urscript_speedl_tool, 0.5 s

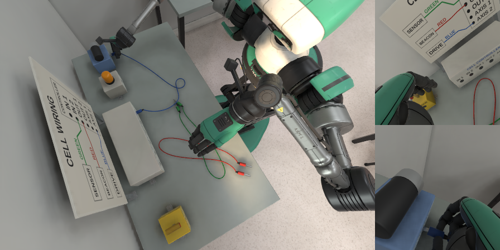R -382 781 649, -32 94 -16, -44 0 90, 0, tips 16 36 105, 18 58 107, 6 45 63, -10 43 56, -22 42 51. L 63 517 146, 0 100 0, 88 0 47, 96, tips 15 12 123, 21 -106 124, 4 -106 125, -13 -107 122, -28 -104 102. Base. Camera 814, 0 95 32, 100 0 0

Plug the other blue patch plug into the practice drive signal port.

speedl(in_tool([0.022, 0.000, 0.008, 0.00, 0.00, 0.00]), a=5) # right
rq_move(254) # right
set_thumb([0.000, 0.000, 0.000]) # right
set_index([0.000, 0.000, 0.000]) # right
set_middle([0.000, 0.000, 0.000]) # right
set_ring([0.000, 0.000, 0.000]) # right
set_little([0.000, 0.000, 0.000]) # right
speedl(in_tool([0.000, 0.000, 0.000, 0.00, 0.00, 0.00]), a=5) # left
rq_move(0) # left
set_thumb([0.000, 0.000, 0.000]) # left
set_index([0.000, 0.000, 0.000]) # left
set_middle([0.000, 0.000, 0.000]) # left
set_ring([0.000, 0.000, 0.000]) # left
set_little([0.000, 0.000, 0.000]) # left
set_base([0.000, 0.000, 0.000])
